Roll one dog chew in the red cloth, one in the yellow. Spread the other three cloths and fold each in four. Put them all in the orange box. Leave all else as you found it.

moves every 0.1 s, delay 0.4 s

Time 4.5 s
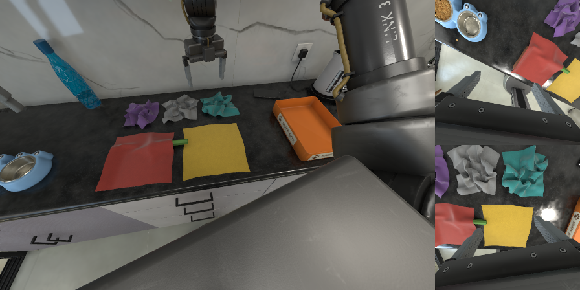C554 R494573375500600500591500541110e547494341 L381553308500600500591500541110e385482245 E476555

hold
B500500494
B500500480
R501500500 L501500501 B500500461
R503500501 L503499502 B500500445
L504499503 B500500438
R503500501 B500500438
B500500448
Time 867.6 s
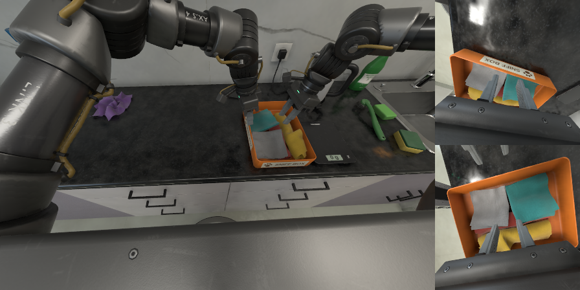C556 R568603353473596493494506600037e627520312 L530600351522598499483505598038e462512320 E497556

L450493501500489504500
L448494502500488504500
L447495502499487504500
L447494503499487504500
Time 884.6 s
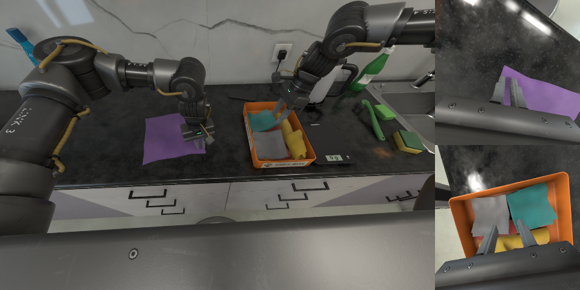C556 R559603353478597494492504600042e618517317 L485624335500600500406500466017e428540330 E497556

R462502503501498497500 L467492506500480500500e477472489
R462502503501498496503 L467493506500479500505e474477488
R462502503502498496500 L466493507500479500500
R462502503502497497500 L466494506500480500504
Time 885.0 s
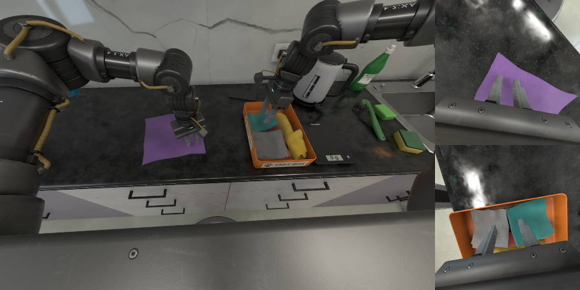C556 R546603355482598496489502599046e606515323 L476620337500600500415500447027e420531327 E497556

R463502503502498497500 L468496506500480500500
R465502503501498497500 L471498506500481500503e477495490
R467504503501498497500 L473500506500481501500
R468506503501498498503 L474500506500482501503
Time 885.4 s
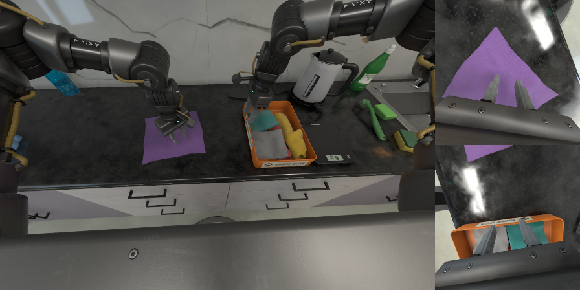C556 R531604356487599497486501599049e591514328 L463617339500600500433500426036e409525322 E497556

R467509502501498498500 L474502505500482500500
R465511503501498498500 L473504505500481500503
R465513503501498497500e458507502 L473505505500481500500
R465515502e457508500 L474505506500480500503
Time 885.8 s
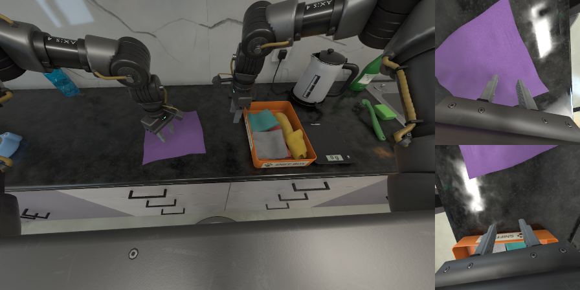C556 R518605357491600498483500599049e576515331 L452617342500600500454500411042e401524319 E497556

R467516502501499498500e459510499 L475505506500480500500
R468516502501498498500 L475506505500481501503
R470516502501498498500 L476506505500482501500
R471517502501499498500 L478507505500483500500
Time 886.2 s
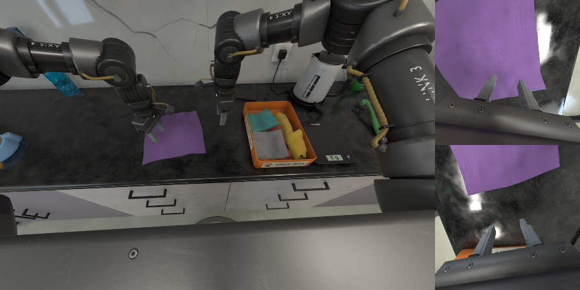C556 R504610358495600499481500598052e560518332 L442618344500600500479500402048e393527315 E497556

R473515502501499498500 L480506505500485500500
R475514501501499498503 L482505504500486500503
R480511501501499499500 L484504503500488500500
R484509501501499499500 L488503502500490500500
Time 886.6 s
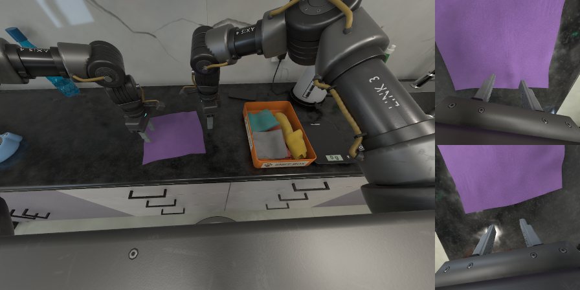C556 R492617359497600499479500598052e545524331 L432621346500600499504499400051e387530312 E497556

R491505501 L493501502
R496502500
L500500500
hold
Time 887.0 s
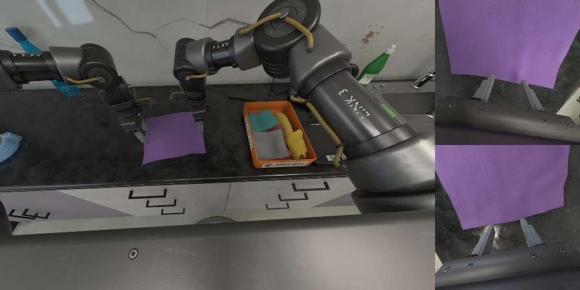C556 R484622360500600500478500598055e534529329 L426623347500600499520499402054e383532310 E497556

hold
hold
hold
R501504501 L500503500501499500500
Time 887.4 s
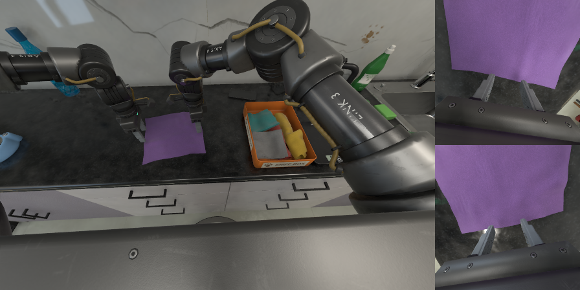C556 R482622360500600501477499597055e532530328 L425623348500600499522499402054e383532310 E497556

R502508501499500500500 L500507500e501502501
R503512501 L500510500e502504502
R502512501 L500511500e502504502
R503511501 L500510499
R502509501 L500508499
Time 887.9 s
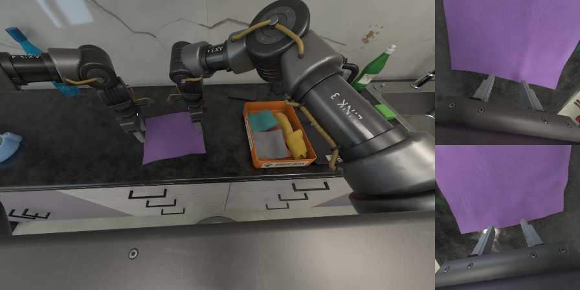C556 R483624360500600500477500597055e532531329 L425624348500600500523500403054e382533310 E497556

hold
R500503500 L499502500
R500500500
hold
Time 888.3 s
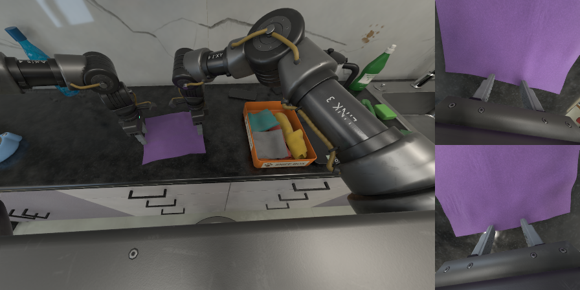C556 R484628360500600500477500597055e533534329 L425628347500600500523500403054e383534311 E497556

hold
hold
hold
R500502500 L500501500
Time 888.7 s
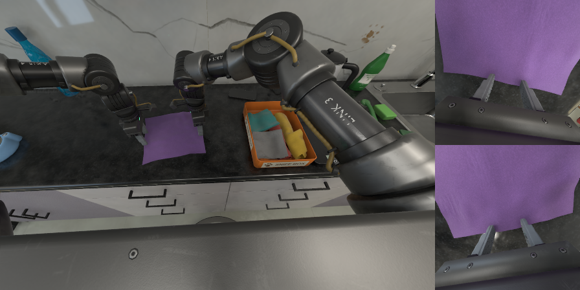C556 R484628360500600500477500597055e532534329 L425628347500600500523500403054e383534311 E497556

R500503500 L500503500
R500505500 L500504500
R500504500500500500497 L501505500
R500505500500500500496
R500505500500500500492 L500505500500500500494
hold
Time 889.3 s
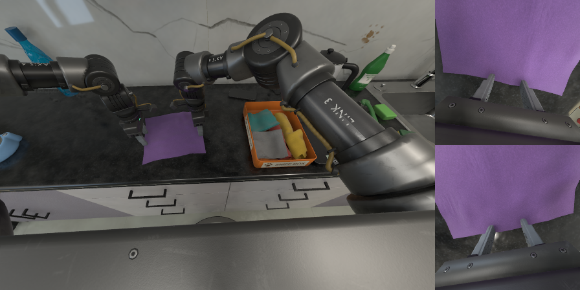C556 R484629360500600500477500597055e532535329 L425629348500600500523500403054e383535311 E497556

hold
hold
R500505501499500500495 L500504501500500501494
hold
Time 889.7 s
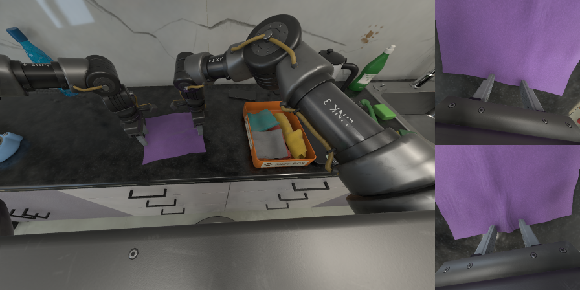C556 R483629361500600500478500597047e532535330 L425629348500600500523500403048e383535312 E497556

R500505501500500500495 L499504501500500500495
hold
R500504500500500500494 L499504501500500500494
hold
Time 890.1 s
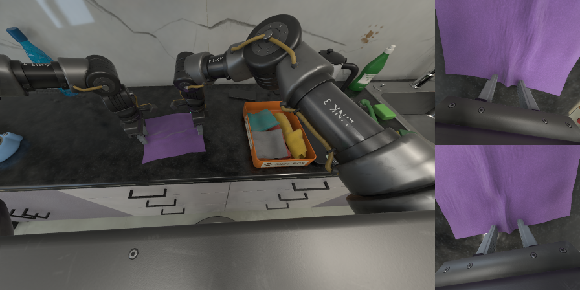C556 R483629361500600500478500597042e532535330 L425629348500600500523500403042e383535312 E497556

R500505500499500500494 L499505501500500500494
hold
R500505500500500499495 L499504500500500500494
hold
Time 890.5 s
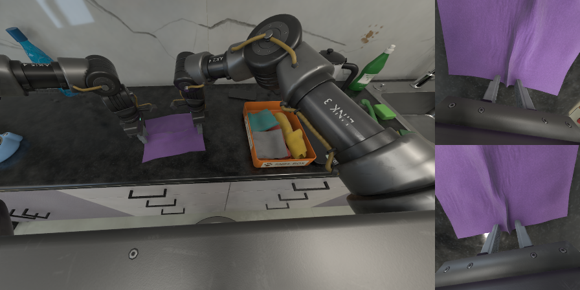C556 R483629361499600500478500598032e532535330 L425629348500600500523500403032e383535312 E497556

R500504500500500500494 L499505501500500501495
hold
R500505501499500500492 L500504501500500500492
R500505501499500500492 L499504501500500500492
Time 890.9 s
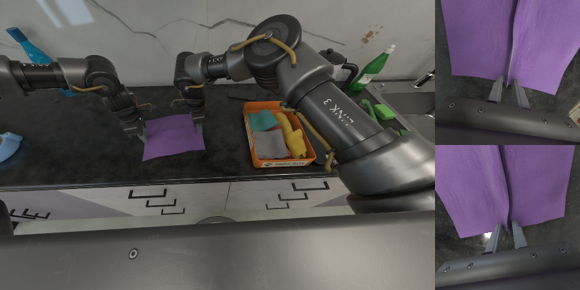C556 R483629361500600500478500598021e532535330 L425629348500600501522500403020e383535311 E497556

L499505500
R500505500500499500495
hold
hold
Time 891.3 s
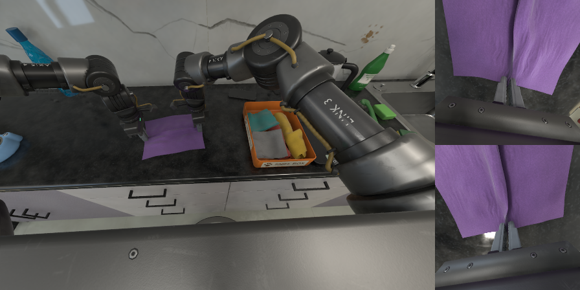C556 R483629361500600500478500598006e532535330 L425629348500600501522501403006e383535311 E497556

L499504500
hold
hold
L499505500
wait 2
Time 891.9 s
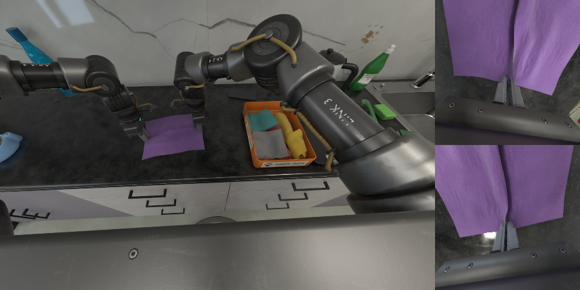C556 R483629361499600500477500597002e532535330 L425629348500600501522501403006e383535311 E497556

hold
L499504500
hold
L499505500
hold
hold
hold
L499504500
hold
L499505500
hold
hold
hold
hold
L499504500
hold
L499505500
hold
hold
hold
hold
L499504500
hold
L499505500
hold
hold
hold
hold
L499504500
hold
L499505500
hold
hold
hold
hold
L499504500
hold
L499505500
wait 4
R500504500499501499500 L499503500
R500502500 L500502500499500500500
R500501500 L500500500499500500495
R500498500 L500498500
R501494499 L500494500
R501490499500501500500 L501490500500501500500
R502486498 L502486500
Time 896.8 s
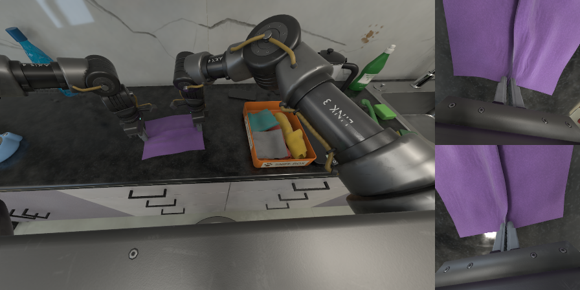C556 R483629361500600499478501598002e532535329 L425629348500600500522500403006e383535311 E497556

R502484498 L503484499
R502485498 L502485499
R502488499 L502487499
R501493499 L501493500
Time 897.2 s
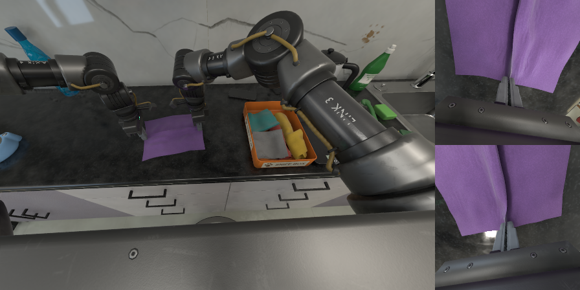C556 R484626360500600499479501598002e533533329 L425626347500600500522500402002e383533310 E497556

hold
R500500500 L500500500
hold
hold
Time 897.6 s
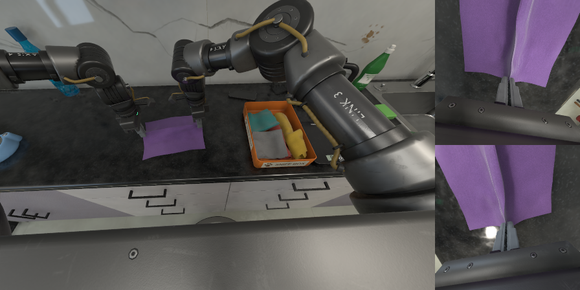C556 R484621360500600499479501598002e534529329 L426621347500600500522500402002e383530310 E497556

R502493498500501500500 L502493499499501500500e504488500
R503486496499501500500 L503486498e508480500
R505479495499501500500 L505479497498501500500e508477499
R506477494498501500500 L505477495498501500500
R506475494498501500500 L505475496497501500500
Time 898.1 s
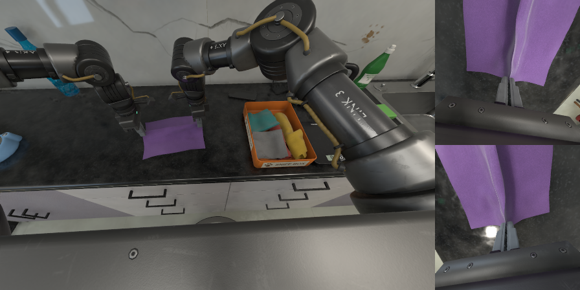C556 R485621360500600499479501598002e534529329 L426620347500600500522500402002e383529310 E497556

R505475494497501500500 L505475496497501500500e507479497
R506476493497501500500 L506476496497502500500e510475497
R508477492497502500500 L507477494498502500500e509477496
R509480490497502500500 L509480493497502500500
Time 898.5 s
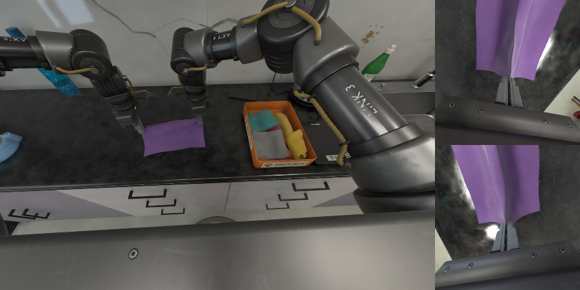C556 R486613358500600497481503598002e537523329 L427613346500600497520497402002e385521309 E497556

R509484490497501499500 L509483493497501500500
R511487487497501499500 L510487491496502500500
R513490484496501499500 L513490488496502500500
R518492479496502500500e524489501 L517492482496502499500e510487499
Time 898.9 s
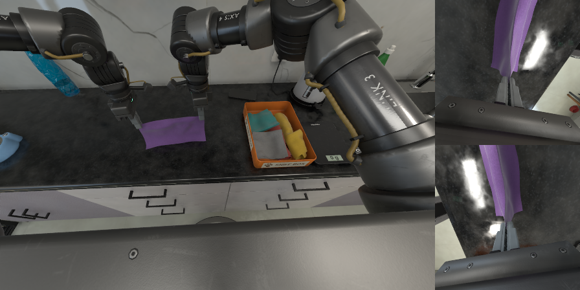C556 R489604355500600494482506598002e541517328 L430603344500600494518494402002e389513308 E497556

R522492474495502500500e527484499 L522492478496502499500e511484498
R525492469495503500500e531485499 L524492473495502499500e511487500
R526493466494503499500e532490501 L525493471495502499500
R526495465494502499500 L525495470494502499500
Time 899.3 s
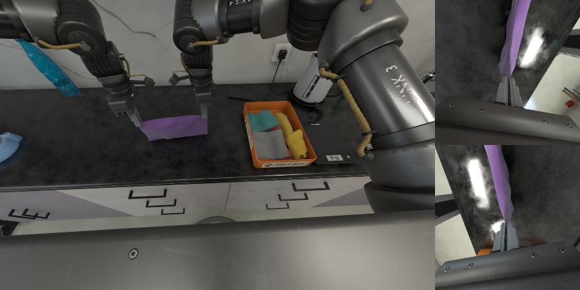C556 R493599350501599490484510598002e548513328 L434599340500599489516489402002e392509308 E497556

R525496466494502499500 L525496471494502499500
R524497466495502499500 L524497471494502499500
R522498468495502499500 L521498472495502499500
R519499469495502499500 L519499473495502499500
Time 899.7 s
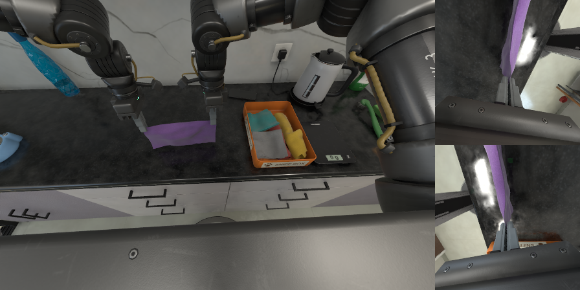C556 R503596338501599483487517598002e560508328 L443596330501599483513483402002e395505308 E497556

R517500470494502499500 L517500474495502499500
R516501471495502499500 L516501475495502499500
R516501471495502499500e519503500 L515501474495502499500
R516502471495502499500e517503500 L515501475495502499500
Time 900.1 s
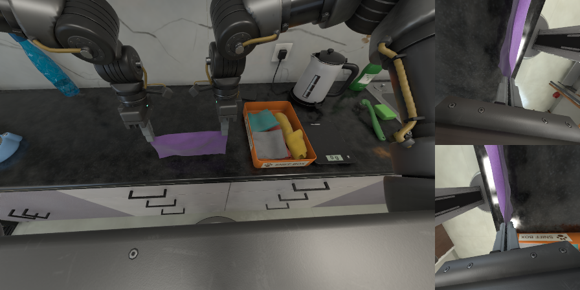C556 R512595325501597477490523597002e571509329 L452595319501597476510476403002e398506310 E497556

R515501471495502499500 L515501475496502499500
R513502472495502500500 L513502476496502499500
R512502474495501500500 L512502477496502499500
R511503476496501499500 L510503478495501499500
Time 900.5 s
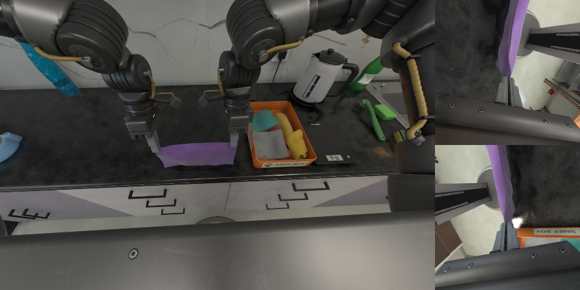C556 R518595313502596471493529595002e578510329 L458595309501595470508470405002e401507312 E497556

R509503478496501499500 L509503479496501499500
R507506479496500499500 L507506480496500500500
R506509481496500500500 L506509482496500500500
R505513484497500500500 L506512485
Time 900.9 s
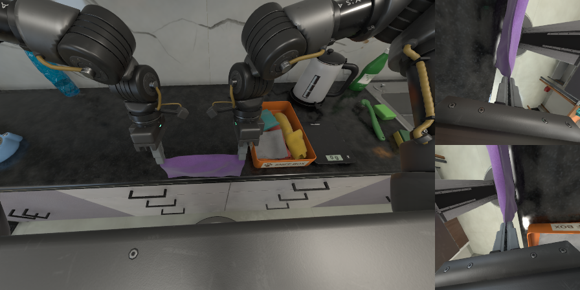C556 R523596303501594465495535594002e584513329 L463596300501594465505465406002e404509314 E497556

R504515489 L504515489498500499500
R502517494498500500500 L502517494
R500519498499500500500 L500520497499500500500
R499521500e495514505 L499521500
